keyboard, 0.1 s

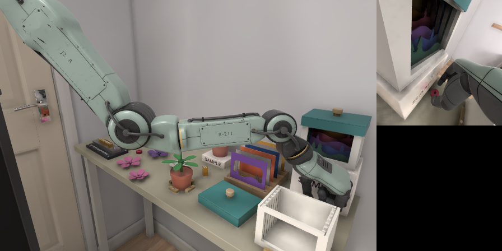R 354 377 509, 14 96 24, 86 0 -51, 21, tips 19 28 149, 20 84 150, 8 52 90, -13 49 80. Base. Camera 419, 0 30 95, 100 1 0

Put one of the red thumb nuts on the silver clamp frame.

> d1 f6 x3 thumb 0 3 0 index 0 -2 0
